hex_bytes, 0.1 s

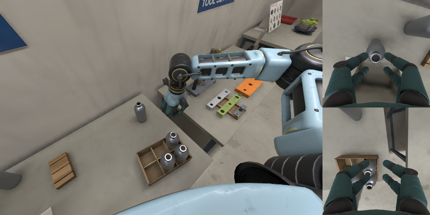R 55 431 314, -1 100 1, 87 0 49, 28, tips 19 -22 131, 19 22 131, -19 23 131, -19 -22 131. L -744 486 -110, 0 100 0, 60 0 80, 33, tips 19 25 131, 19 -25 131, -19 -26 131, -19 26 131. Base. Camera 674, 0 79 61, 100 0 0

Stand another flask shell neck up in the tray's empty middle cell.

800800800800800800BDE800800800800800800800800800800800800802803857800800800C6C8007E88008008168008008178008007E9800800800800
